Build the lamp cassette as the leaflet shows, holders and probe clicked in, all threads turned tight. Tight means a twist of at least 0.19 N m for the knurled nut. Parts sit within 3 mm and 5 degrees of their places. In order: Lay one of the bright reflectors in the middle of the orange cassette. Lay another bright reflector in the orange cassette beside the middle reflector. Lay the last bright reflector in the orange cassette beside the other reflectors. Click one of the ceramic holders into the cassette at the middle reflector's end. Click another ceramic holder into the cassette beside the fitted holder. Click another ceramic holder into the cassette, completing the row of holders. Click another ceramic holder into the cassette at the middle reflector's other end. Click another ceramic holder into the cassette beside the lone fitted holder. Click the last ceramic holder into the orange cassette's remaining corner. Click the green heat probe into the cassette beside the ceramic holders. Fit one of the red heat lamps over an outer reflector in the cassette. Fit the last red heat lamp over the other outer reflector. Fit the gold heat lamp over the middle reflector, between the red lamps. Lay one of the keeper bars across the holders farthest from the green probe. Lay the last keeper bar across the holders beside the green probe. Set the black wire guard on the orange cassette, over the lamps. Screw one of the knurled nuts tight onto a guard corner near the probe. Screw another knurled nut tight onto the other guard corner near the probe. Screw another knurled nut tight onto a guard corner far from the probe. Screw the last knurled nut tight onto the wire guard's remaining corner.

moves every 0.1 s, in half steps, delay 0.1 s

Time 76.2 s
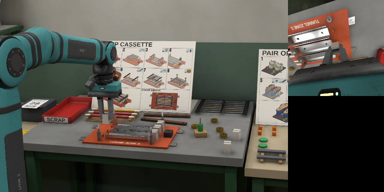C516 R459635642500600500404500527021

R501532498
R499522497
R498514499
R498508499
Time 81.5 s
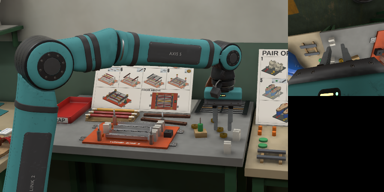C516 R556631593499600500402499519031

hold
hold
hold
R498498499
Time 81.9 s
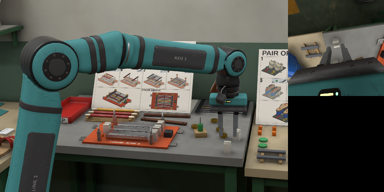C516 R558635592500600500402500518031

hold
hold
hold
R496496500
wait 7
R496514500
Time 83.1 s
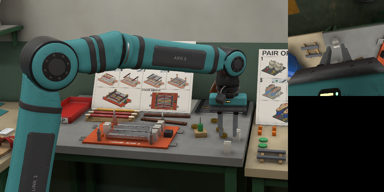C516 R558635592500600500402500518031

R496532500
R496548500
R498550499
R498540499
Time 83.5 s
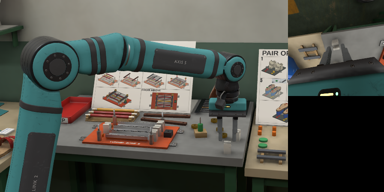C516 R558641592500600500402500518031

R498530499
hold
hold
hold
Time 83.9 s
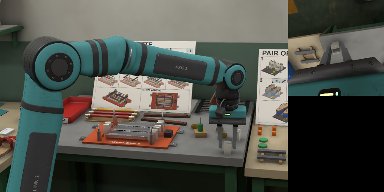C516 R558645592500600500402500518031

R498498499500500500469
hold
hold
hold
hold
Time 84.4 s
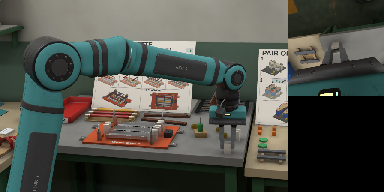C516 R558645592500600500402500518021

hold
R496476500
R496450500
R487412505501502498500
R471390508
R439390521500504500500
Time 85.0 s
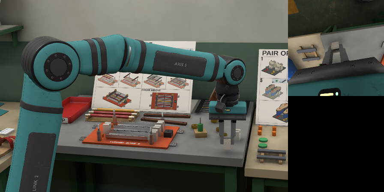C516 R557638593500600500402500519021

R401408534
R367440549500504500500
R346468556
R335486560500504500500
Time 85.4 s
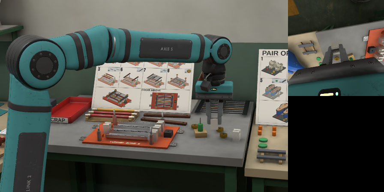C516 R543624598501600500402501521021

R333494561
R330498562
R330498562501504503500
R330500562
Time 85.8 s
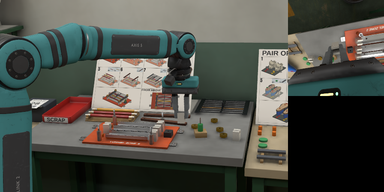C516 R517623608501600499402501522021

R330498562
R330500562502504501500
R330500562
R330502562502504501500
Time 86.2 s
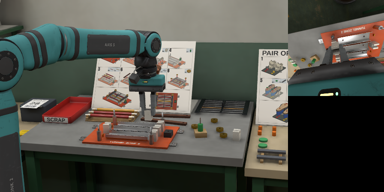C516 R490623618501600499403501524021

R335506560
R349522555501504503500
R370540548
R408556533
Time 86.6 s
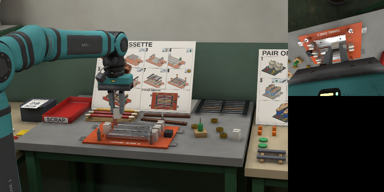C516 R465625628501600500403501526021

R445558518
R475542506
hold
R498506499
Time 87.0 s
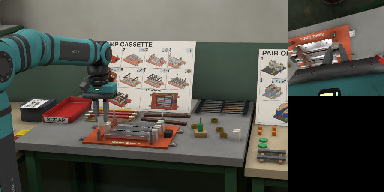C516 R456633631500600500403500526021

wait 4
R501498498
hold
hold
R501498498
hold
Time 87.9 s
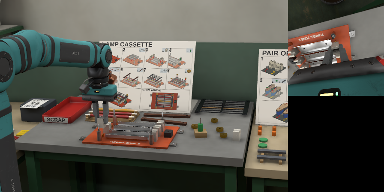C516 R456634631500600500404500526021

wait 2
R499498497
R499504497
R501518498
R501528498
R501532498
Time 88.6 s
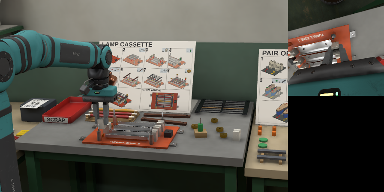C516 R456636631500600500404500526021

R501526498
R499518497
R499512497
R499508497
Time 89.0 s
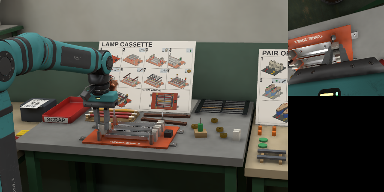C516 R456640631500600500404500526021

hold
R501502498
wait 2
R501506498
R501514498
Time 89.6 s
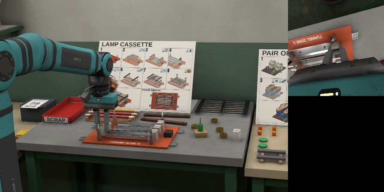C516 R456641631500600500404500526021

R501522498
R501524498
R501522498
R501516498
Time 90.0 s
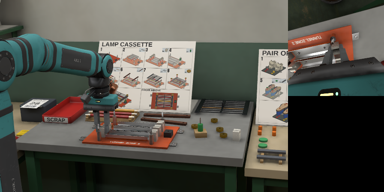C516 R456643631500600500404500526021

R501504498
R501496498
R501494498
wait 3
R501494498501500498510
R501494498501500498507
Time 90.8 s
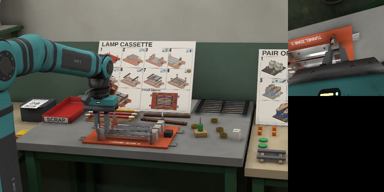C516 R456643631500600500404500526029

hold
hold
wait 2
R499478497
R501454498
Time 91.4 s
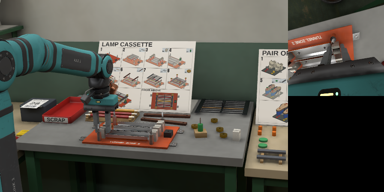C516 R457643631500600500404500526028

R511420496500502500500
R527400495
R560400491
R595414488500502500500
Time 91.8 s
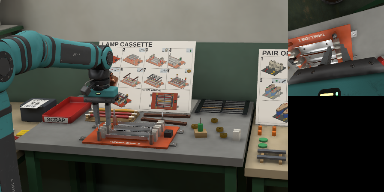C516 R459631631500600500404500527028

R628444484500504500500
R652470480
R663486479500504500500
R669496478498504499503
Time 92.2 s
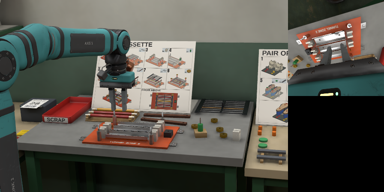C516 R478622629500600501404500529028

R669498478498504499500
R669500478
R671498478499504497500
R671498478
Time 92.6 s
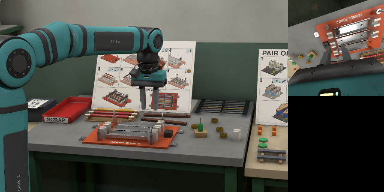C516 R501622626499600500405499530031

R671500478499504497500
R671500478
R671500478501504498500
R669500478501504498500
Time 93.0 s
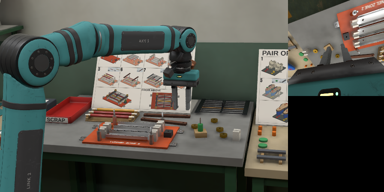C516 R532622622500600500405500532031

R668506479
R663516481498504499500
R641538484
R611560487498504499500
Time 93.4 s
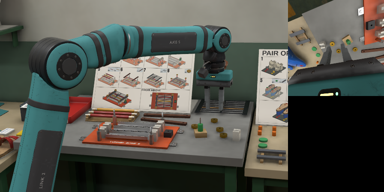C516 R555623619500600501406499534031

R570566489
R536560495
R512540497
hold
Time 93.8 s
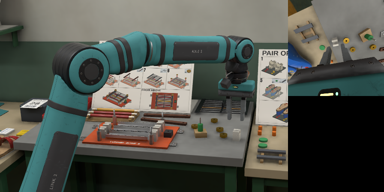C516 R570633618499600500407499536031

R498506499501500498500
R498500499
hold
hold
